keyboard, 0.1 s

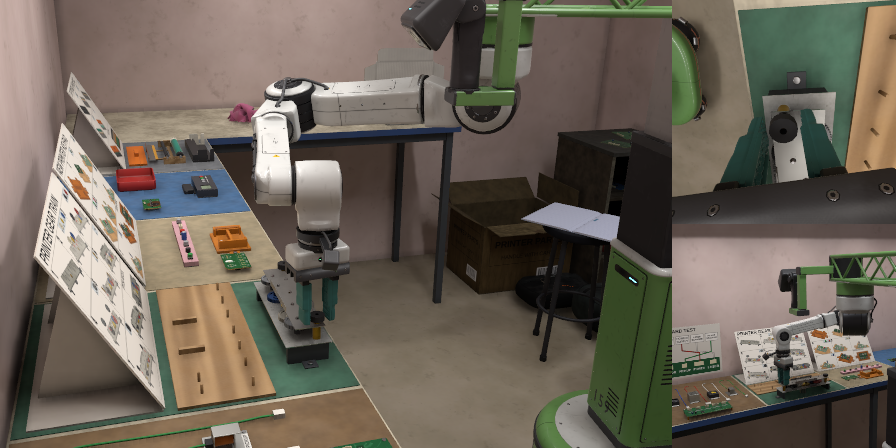R -22 544 1081, 0 100 0, -91 0 -42, 33. Base. Camera 626, 1 34 94, 100 -2 0

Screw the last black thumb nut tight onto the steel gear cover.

> q12
